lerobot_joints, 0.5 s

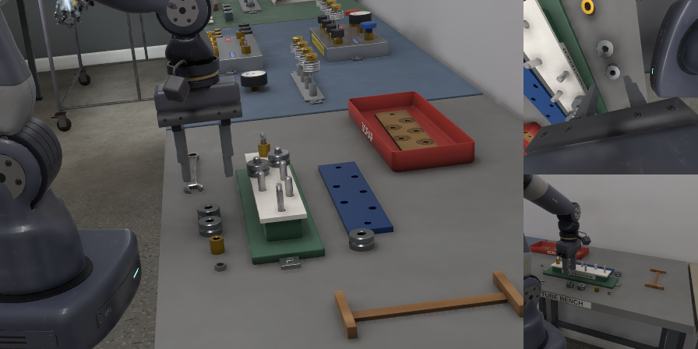R joints -9 0 116 0 63 -96, 319 44 72, 1 0 -100, -96 -27 -1, 46. Torso joints 399. Base. Camera 620 -1034 454, -19 92 -34, 98 17 -9
{"j1.pos": -9.4, "j2.pos": 0.1, "j3.pos": 115.7, "j4.pos": 0.2, "j5.pos": 63.4, "j6.pos": -96.2, "grip.pos": 42, "t1.pos": 399.0, "forward.pos": 0.0, "left.pos": 0.0, "turn_left.pos": 0.0}

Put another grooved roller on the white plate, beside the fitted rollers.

{"j1.pos": -8.8, "j2.pos": 3.2, "j3.pos": 119.8, "j4.pos": 0.1, "j5.pos": 56.7, "j6.pos": -96.7, "grip.pos": 42, "t1.pos": 399.1, "forward.pos": 0.0, "left.pos": 0.0, "turn_left.pos": 0.0}
